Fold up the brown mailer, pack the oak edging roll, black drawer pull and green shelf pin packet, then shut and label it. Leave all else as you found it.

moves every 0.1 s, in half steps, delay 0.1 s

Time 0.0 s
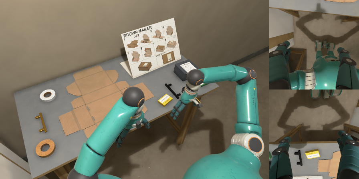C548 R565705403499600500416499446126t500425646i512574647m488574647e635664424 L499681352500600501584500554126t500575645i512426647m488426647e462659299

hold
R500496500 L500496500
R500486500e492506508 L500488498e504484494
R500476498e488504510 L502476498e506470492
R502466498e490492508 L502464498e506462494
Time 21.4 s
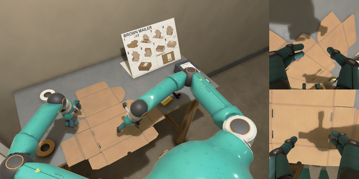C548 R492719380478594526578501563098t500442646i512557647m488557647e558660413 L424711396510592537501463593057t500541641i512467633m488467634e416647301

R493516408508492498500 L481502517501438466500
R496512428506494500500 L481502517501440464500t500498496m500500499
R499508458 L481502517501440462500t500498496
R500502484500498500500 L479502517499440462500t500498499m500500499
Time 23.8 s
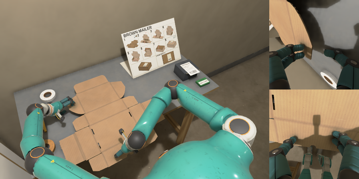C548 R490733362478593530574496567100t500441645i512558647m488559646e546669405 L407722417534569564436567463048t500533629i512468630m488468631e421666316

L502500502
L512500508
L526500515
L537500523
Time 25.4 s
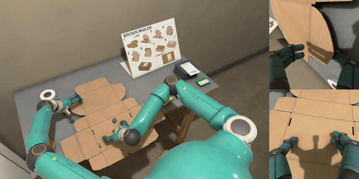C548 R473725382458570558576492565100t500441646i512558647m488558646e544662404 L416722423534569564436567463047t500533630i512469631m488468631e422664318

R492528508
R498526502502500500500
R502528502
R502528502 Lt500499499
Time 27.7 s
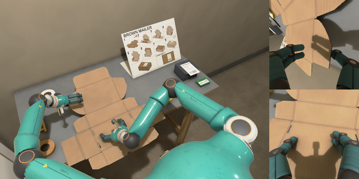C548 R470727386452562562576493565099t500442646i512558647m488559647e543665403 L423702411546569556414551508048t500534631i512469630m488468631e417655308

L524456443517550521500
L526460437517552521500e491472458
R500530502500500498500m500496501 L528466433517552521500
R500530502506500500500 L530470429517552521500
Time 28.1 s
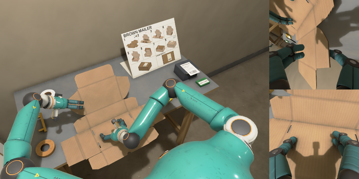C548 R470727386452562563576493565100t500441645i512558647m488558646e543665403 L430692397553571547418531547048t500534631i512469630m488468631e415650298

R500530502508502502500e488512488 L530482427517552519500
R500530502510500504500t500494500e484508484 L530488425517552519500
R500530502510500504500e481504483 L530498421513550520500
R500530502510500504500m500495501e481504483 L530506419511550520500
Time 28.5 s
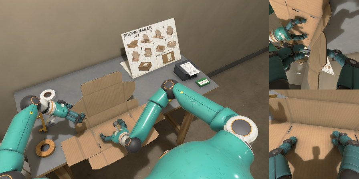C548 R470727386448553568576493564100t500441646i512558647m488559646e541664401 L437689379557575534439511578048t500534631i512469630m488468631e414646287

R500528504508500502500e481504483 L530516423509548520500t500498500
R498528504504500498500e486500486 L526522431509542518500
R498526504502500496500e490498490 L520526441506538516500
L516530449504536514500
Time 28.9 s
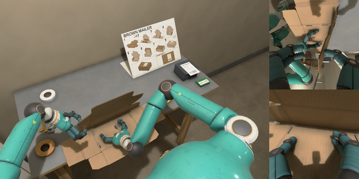C548 R470727385446547570577493564100t500440646i512558647m488558646e538663399 L443692365555581522464499593048t500533632i512469630m488468631e414645279

Rt500495499 L515530458504530512500
L511526468504522510500
L505518480502514506500
hold
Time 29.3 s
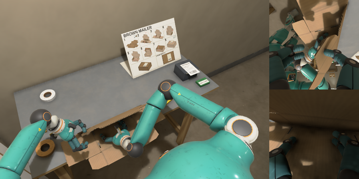C548 R470727386446547570577492564101t500440645i512558647m488558646e538662398 L446698356551585514484493598047t500533632i512469630m488468631e414644274

Rm500495502 L498504500498502500500
hold
hold
hold
R496526506 L496502504
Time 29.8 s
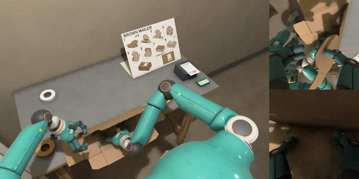C548 R470727386446547570577492564101t500440645i512558647m488558647e537662398 L447699355551585513486494599047t500533632i512469630m488468631e414644274

R496526510t500496500 L494502508 B498500500
R494526514 L492504512t500500499 B495500500
R492526516 L490502514 B493500500
R491526520 L488502516 B491500500
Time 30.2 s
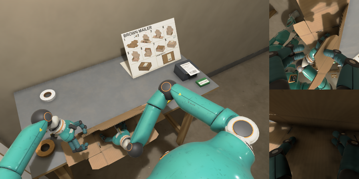C548 R470727386446547570577492564101t500440646i512558647m488558647e539662397 L446699355551585513486494599047t500533631i512469630m488468631e415645274

R489526522m500496501 L489502520 B490500500
R487526526 L487502522 B488500500
R487526528t500497499m500496500 L485502526 B487501500
R485526530 L483502529t500500501 B486501500
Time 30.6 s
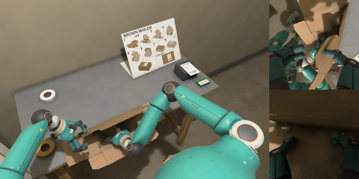C548 R470727386446547570577492564101t500440645i512558647m488558647e543661394 L447698355551585513485494599047t500533631i512469630m488468631e417646274

R485526530 L483504529 B485500500
R485526532t500497500m500495501 L483504529 B484500500
R485526532498502494500 L485502528 B484501500
R487526530 L483502529 B485501500
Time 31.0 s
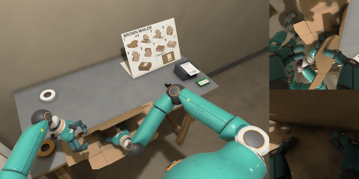C548 R470728386446547570577492564101t500440645i512558647m488558646e547661389 L447698355551585513485494599048t500533632i512469630m488468631e420648274

R487526528t500498501 L483504527 B486500500
R487526526t500498501 L485504526 B487500500
R489526524 L487502524e503498522 B488500500
R491526522t500499500 L489502520 B490500500
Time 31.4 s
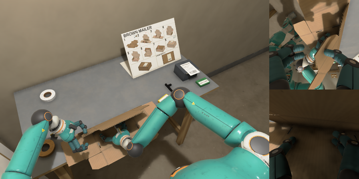C548 R470727386446547570577492564101t500440646i512558647m488558646e551660385 L447698355551585513486494599048t500533632i512469630m488468631e423649274

R493526518 L491504518 B491500500
R494526514 L490504514 B493501500
R496526510 L492504510 B495501500
R498526506t500500501 L494504506
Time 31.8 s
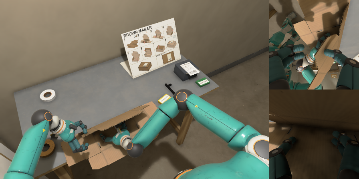C548 R470727386446547570577492564101t500440645i512558647m488558647e553660382 L447698355551585513485494599048t500533632i512469630m488468631e425649274

hold
hold
R498502504500500500500 L491492518498490494500
Rt500500499 L479482535496478490500
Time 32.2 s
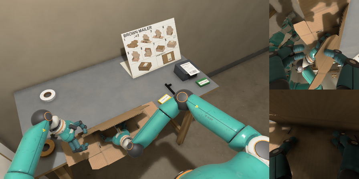C548 R470727386446547570576493564101t500440646i512558647m488558647e553660382 L446698357552584514482494598048t500533632i512469630m488468631e425650275

R496504502 L465474537494472488500
Rm500499501 L455474527494472488500
L448482510496476492500
R500504500498500498500 L450494494496482500500
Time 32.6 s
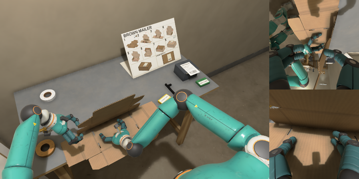C548 R469727386446546570577492564099t500440645i512558647m488556647e553660382 L437692362555581521463501593048t500533632i512469630m488468631e426650279

R502498502494500496500m500500499 L479512477497486518500
R506492504490502492500 L519526465493488536500t500500499
R510484508484502486500m500501499 L551534462491486546500t500500498
R512478510475502481500m500502500 L567538464492486550500
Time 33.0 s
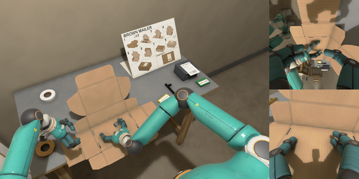C548 R470726387450555567577492564099t500440645i512558647m488556647e555657384 L438697356533592522453495588048t500533631i512469630m488468631e425645269

R517478517469502475500m500502500 L577542466494488552500
R519484529459504467500 L589554465494488554500
R521488539451506463500 L595564469499490548500
R521492541449508462500 L595572481507494532500
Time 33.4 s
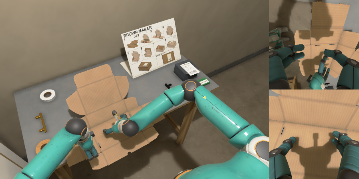C548 R474723391465578552577492564100t500440645i512558647m488557647e559650387 L453707350497598520451481585048t500533630i512469630m488468631e425642269

R519498537453508463500 L592578487513496518500e506532562
R515506530461506471500 L586582489516498512500
R511516520471502481500 L574578494522500513500
R508526510486500490500 L548570499529500517500
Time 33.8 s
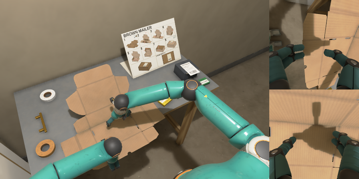C548 R479724399489597522578495562100t500440645i512558647m488557647e559652387 L474726347480592533453462580048t500533630i512469630m488468631e428654286

R502528504496500496500 L522554507531500517500
R500530498 L499534520524500511500
R500526498 L485518528516500508500e502518504
R502528500t500500501 L483508531
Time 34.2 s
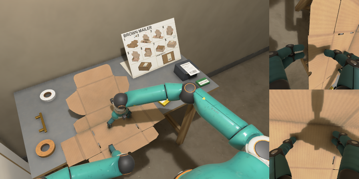C548 R479727399489597520578496562099t500441645i512558647m488557647e559654387 L475734351471583548458444571048t500533630i512469630m488468631e429664290

R502528500 L485502524
R502528500 L490500514
Rt500499501
L498500502
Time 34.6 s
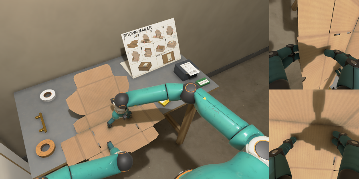C548 R479727399488597519578498562099t500442645i512558647m488558646e559655387 L474734354471582549458443571048t500533630i512469630m488468631e429664290

hold
Rt500498501 L496492504
R502532500502500496500 L496474506494500496500
R502534500502500498500 L494456512488500492500
Rm500500501 L489444522480498489500
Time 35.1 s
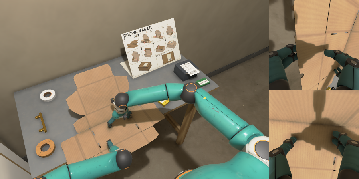C548 R479727399487597519578498563099t500443646i512558647m488559646e560655387 L473729355473585545456447573049t500533630i512468631m488468631e429659290

R504536502 L481440533476498487500i500501500
R504536502500500496500t500496500 L473444547478500487500m500503499e506448510
Rm500499501 L468456557482500489500i500505499e508462516
Rm500499502 L464470565486500490500m500505498e511482522
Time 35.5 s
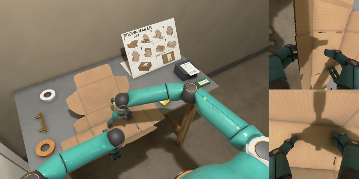C548 R479727399487597519578498562099t500442646i512558647m488559646e560655388 L469718362481593530452464580051t500533630i512465631m488465631e430649292

Rt500496500 L460488569488500492500i500506499m500505498e515496532
Rt500495500m500499502 L460506567m500506498
L466516561498500498500i500506499
L471522547502500500500i500506498m500505499
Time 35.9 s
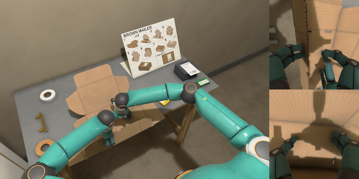C548 R479727399488597519578498562099t500441646i512558647m488558647e559655387 L462717375485596524451472582048t500533630i512467631m488468630e433650298

R502536500500500498500 L479520533504500502500i500506498m500504499
hold
L492508512m500503501
L492508510502500502500i500505500m500503501
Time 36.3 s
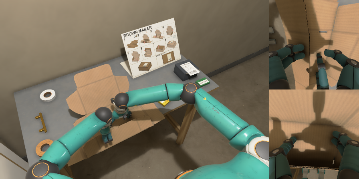C548 R479727399488597519579498562099t500442646i512558647m488558647e559655387 L460719378485596525451470582048t500533630i512468630m488469629e433651299

Rt500495499m500500501 Lm500503501
hold
Lm500503501
Li500505501
hold
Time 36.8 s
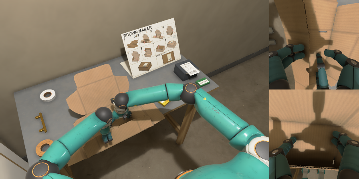C548 R479727399488597519579497562099t500441646i512558647m488557647e559655387 L460719378485595526451470582048t500533630i512469630m488469630e433651299

Rm500501501 Lm500503501
Rm500501500
Rt500495499 L496506502t500503505i500497511m500495511
L506492486498500500500t500507510i500495514m500492514
L515478468496500498500t500508511i500493514m500491514
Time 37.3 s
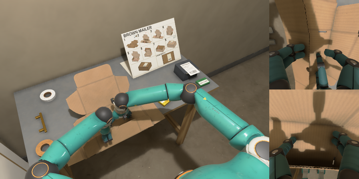C548 R479728399488597519579498562100t500441645i512558647m488557646e559655387 L461717376485596525451471582054t500536635i512466639m488464639e433650298

Rt500495500 L521460457500500500500i500493509m500494506
Rm500502501 L511450456504502498500t500505504i500495504m500498500
L479456463506506490500t500501501m500500498
L441470470507512478500i500500499m500500498e471484407
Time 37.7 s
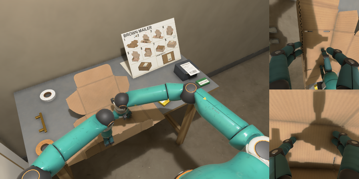C548 R479727399488597519579498562100t500441645i512558647m488557646e559655387 L462707367488595528452470582068t500544643i512458647m488459644e429645288

L405486473507516468500e473494393
L381496476509518462500t500499499i500502498e479508397
Rt500494500 L371502480509520460500i500502497e488518424
L378508490509514462500i500501497e493526468
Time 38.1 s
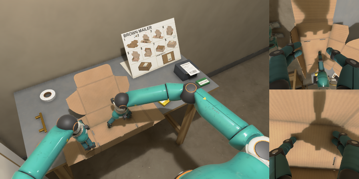C548 R479727399488597519579498562099t500441645i512558647m488558646e559655387 L440705361518593533456478587066t500542642i512459645m488459643e425646268

Rm500502502 L390516517509498462500e498532508
L407532545505480464500
L422544570503466464500
Rm500501501 L444556582499460464500
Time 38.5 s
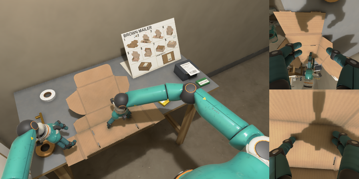C548 R479727399488597519578497562102t500439646i512558647m488559647e559654387 L419710369539582542441488580066t500542641i512459643m488459643e425656277

L475560583497464466500
Rt500502500i500499500m500501500 L506558572499474472500
Rt500507501i500496501m500498501 L540544557500486484500
Rt500510501i500493501m500495501 L561528538500494494500
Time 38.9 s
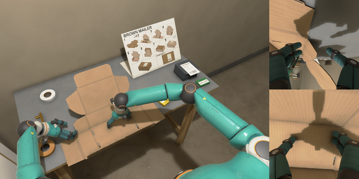C548 R479727399488597519578498562102t500439645i512557647m488560647e559655387 L420721384547573549426503567066t500542641i512459643m488459643e431667292

Ri500495501 L571516516
Rt500508501i500498500m500495501 L566508494
Rt500506501i500501500 L553502470
Rt500504501i500502500m500495501 L547500459500504502500
